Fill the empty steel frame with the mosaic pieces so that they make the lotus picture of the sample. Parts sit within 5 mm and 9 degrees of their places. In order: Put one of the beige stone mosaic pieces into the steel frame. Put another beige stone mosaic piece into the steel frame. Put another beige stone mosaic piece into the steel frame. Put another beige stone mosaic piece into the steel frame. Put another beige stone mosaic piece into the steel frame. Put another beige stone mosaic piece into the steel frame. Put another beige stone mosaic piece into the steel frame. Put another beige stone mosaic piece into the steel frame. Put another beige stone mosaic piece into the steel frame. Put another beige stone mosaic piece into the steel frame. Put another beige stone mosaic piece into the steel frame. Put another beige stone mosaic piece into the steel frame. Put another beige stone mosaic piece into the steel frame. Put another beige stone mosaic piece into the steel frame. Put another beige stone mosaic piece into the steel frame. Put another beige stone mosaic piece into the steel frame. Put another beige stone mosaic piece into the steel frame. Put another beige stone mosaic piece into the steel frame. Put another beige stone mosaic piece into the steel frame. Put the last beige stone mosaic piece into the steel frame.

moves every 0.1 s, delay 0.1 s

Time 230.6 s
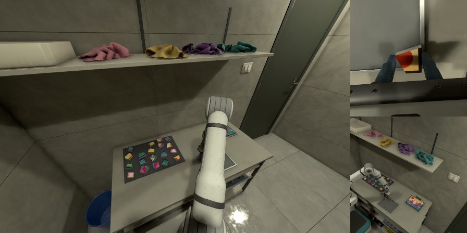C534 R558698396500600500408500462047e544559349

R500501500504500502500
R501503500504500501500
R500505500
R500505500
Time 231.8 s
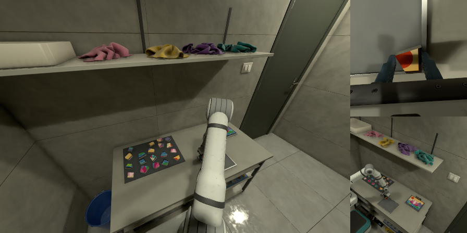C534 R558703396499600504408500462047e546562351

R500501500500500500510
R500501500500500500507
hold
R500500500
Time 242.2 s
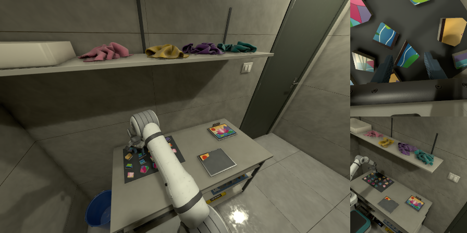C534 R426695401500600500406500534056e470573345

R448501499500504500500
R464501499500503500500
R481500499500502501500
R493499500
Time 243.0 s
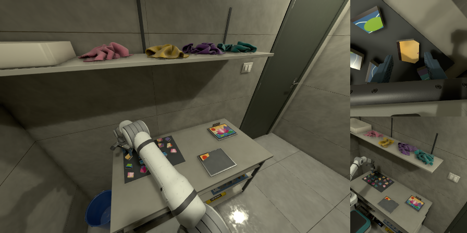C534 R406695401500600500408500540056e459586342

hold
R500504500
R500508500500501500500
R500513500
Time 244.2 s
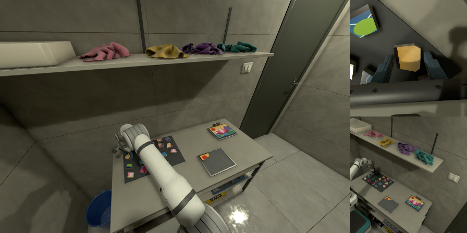C534 R406704401500600500409500541056e458591344

hold
R500500500
hold
hold
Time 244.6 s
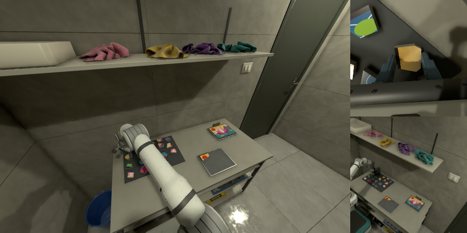C534 R406703401500600500409500541045e457591344

R501500500501500500493
R501500500501500500504
R500500500500500500500
hold
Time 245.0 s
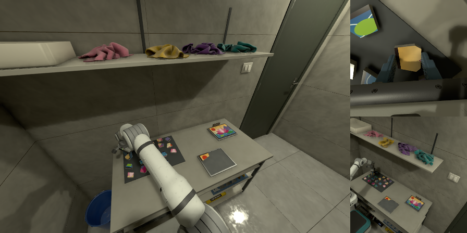C534 R406703401500600500409500541045e457591344

hold
hold
R500497500
R501492500
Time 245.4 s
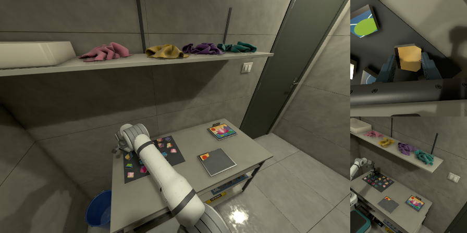C534 R406703401500600500409500541045e457591344

R507484500500498500500
R516479500500494500500
R533481501500487500500
R549488502500480500500
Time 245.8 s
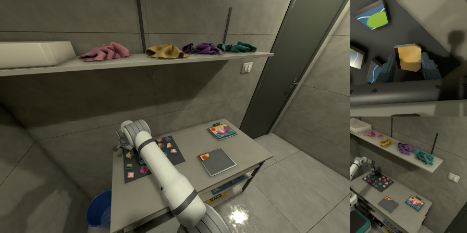C534 R411697401500600500406500535045e460585343

R560494502500476500500
R565498502500474499500
R566500502500474499500
R566500502500474499500
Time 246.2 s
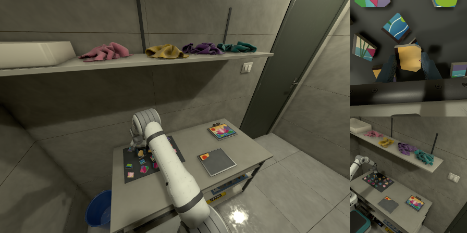C534 R437695402500600500400500500045e472572345

R566500502500473499500
R566500503500473499500
R566500503500473500500
R567499502500474500500
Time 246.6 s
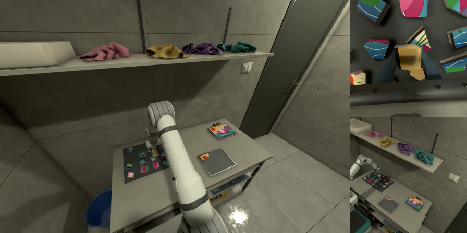C534 R465695403500600500408500462045e487564348

R567499502500474499500
R566500502500473499500
R566500503500473499500
R566499502500473499500
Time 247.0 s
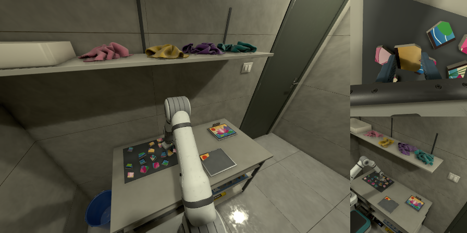C534 R493695404499600500429500429045e503560350

R566499502500473499500
R566500503500473499500
R566500503500473500500
R566500502500473500500
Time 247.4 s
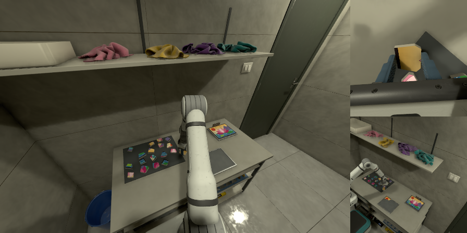C534 R521695405500600500462500408045e519559352

R566499502500474499500
R566499503500474499500
R566501502500473499500
R566503502500473499500
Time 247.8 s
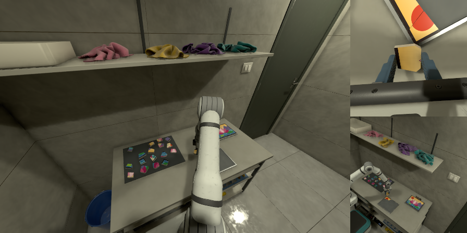C534 R550695405500600500500500400045e536560351

R561505502500475500500
R553507502500478500500
R537506502501485499500
R520504501500492499500
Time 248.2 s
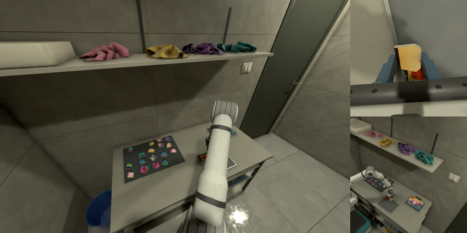C534 R574697406500600500534500406045e551565351

R507501500
R502500500500499500500
hold
R499500500
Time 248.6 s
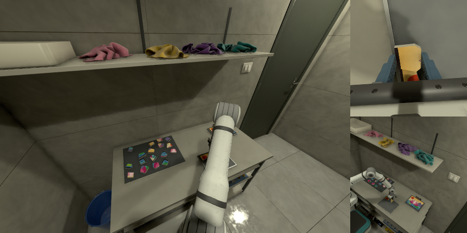C534 R578698406500600500538500408045e554567351

hold
hold
hold
R499499500
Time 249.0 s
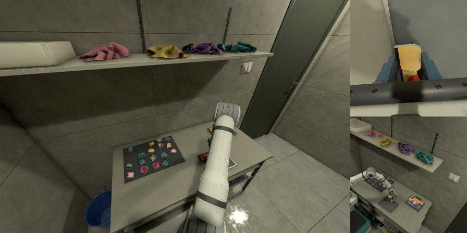C534 R577698406500600500538500408045e554567351

hold
hold
hold
R500500500
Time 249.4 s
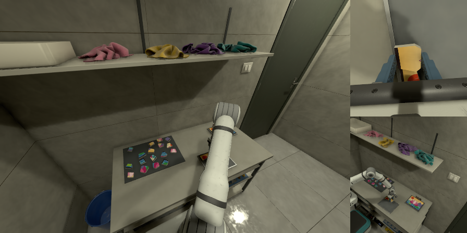C534 R577698406500600500538500407045e554567351

R500501500
R500503500
R500504500
R500505500
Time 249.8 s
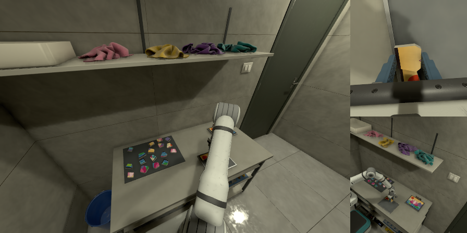C534 R577699406500600500538500407045e554568351

R499505500
R499504500
R499504500
R500505499
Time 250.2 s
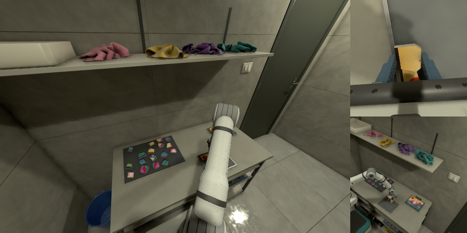C534 R577701406500600500538500407045e555569352

R500505499
R500503500500501500510
R500501500500501500506
R500500500
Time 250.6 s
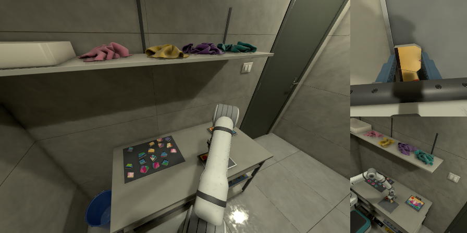C534 R577703406500600500537500407045e555570353

hold
hold
hold
hold
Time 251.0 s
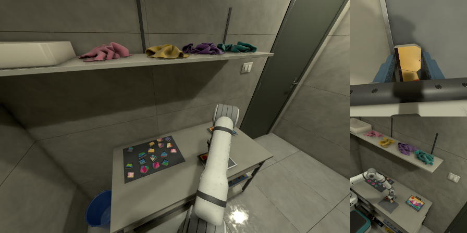C534 R577703406500600500537500407051e555570353

hold
hold
R501499500
hold
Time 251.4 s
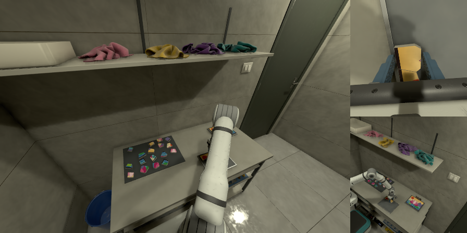C534 R577703406500600500537500407051e555570353

hold
hold
R499497500
R496493500500499500500
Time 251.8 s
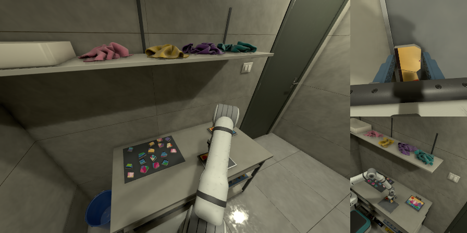C534 R577703406500600500537500407051e555570353

R486486500500496500500
R473481501500492500500
R457483503500488500500
R444489504500485500509
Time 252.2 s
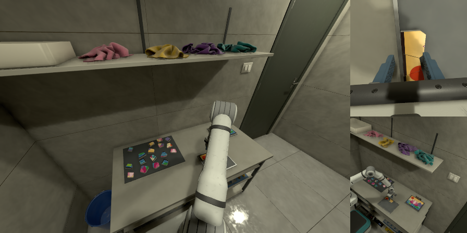C534 R569697407500600500545500411051e551566352

R438496504500484500500
R438498504500483500500
R438500504500483500500
R438500504500483501500
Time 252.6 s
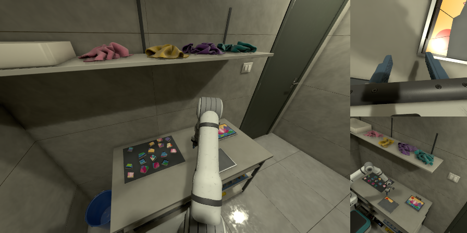C534 R543695409501600500565499424060e536561353

R437500504500483501500
R438499504500483501500
R438500504500483500500
R438500504500483500500
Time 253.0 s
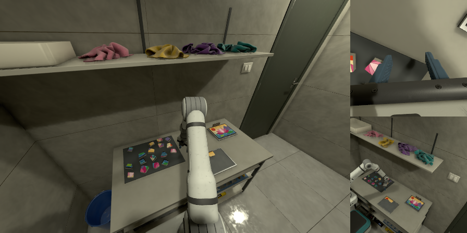C534 R516695411500600500582500443060e520561354

R438500504500483501500
R438500504500484501500
R438500504500484501500
R437499504500483500500
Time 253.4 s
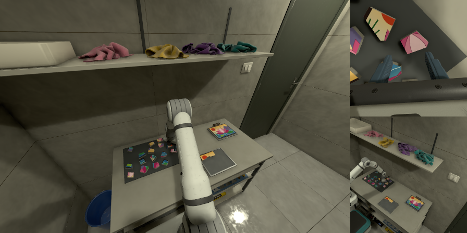C534 R490695412500600500594500465060e505564354

R438499504500483500500
R439500504500483501500
R443501503500484501500
R449500503500486501500
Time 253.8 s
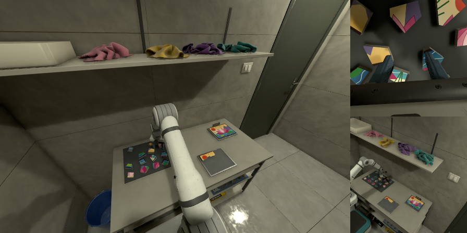C534 R463695414500600500599500489060e490569353

R465500502500491501500
R482500501500495500500
R494500500
hold
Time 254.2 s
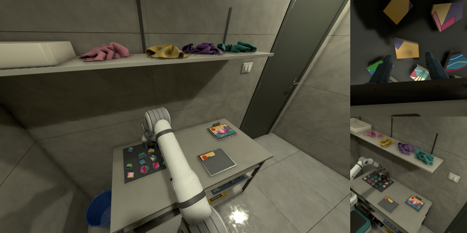C534 R450695415501600499600499502060e482574352

hold
hold
hold
R500504500
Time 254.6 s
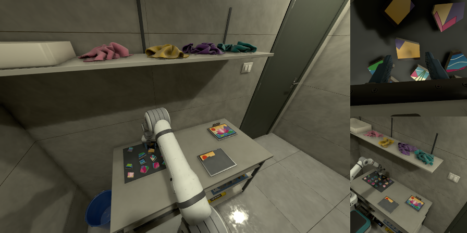C534 R450695415500600500600500502060e482575352

R500508501
R500513501
R500515500
R500514499
